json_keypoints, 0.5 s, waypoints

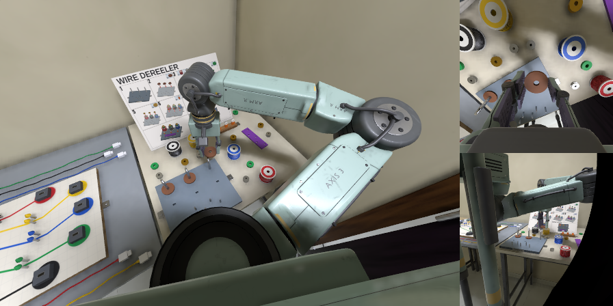R 574 1 900, 1 -1 -100, -15 -99 1, 42. Base. Head -10 54. Camera 228 -12 1339, 58 -10 -81, -17 -99 0
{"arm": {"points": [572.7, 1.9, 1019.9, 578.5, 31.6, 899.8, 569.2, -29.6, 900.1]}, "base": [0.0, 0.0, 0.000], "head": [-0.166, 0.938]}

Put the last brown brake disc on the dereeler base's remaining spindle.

{"arm": {"points": [559.4, 13.1, 1014.4, 563.8, 41.7, 894.5, 555.2, -15.3, 894.4]}, "base": [-0.2, -0.1, 0.000]}
